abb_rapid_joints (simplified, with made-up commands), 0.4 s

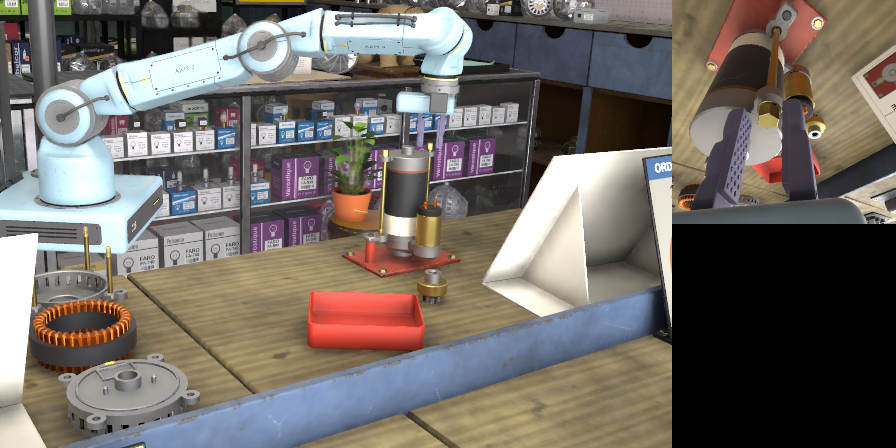R joints 1 66 -19 24 -20 112 52, 765 -62 228, -1 -1 -100, 99 -12 0, 24. Torso joints 582. Base. Camera 615 -1601 527, -2 96 -29, 100 3 3
MoveAbsJ [1.4,65.9,-18.9,24.0,-19.6,111.6,51.7], v10, fine, tool0;
g_MoveTo 24.0;
Set_torso [582.0];
Set_base [0.0,0.0,0.0];

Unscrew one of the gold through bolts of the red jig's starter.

MoveAbsJ [-0.3,64.1,-25.8,29.4,-12.2,108.6,97.6], v80, fine, tool0;
Set_base [-0.1,0.0,0.0];
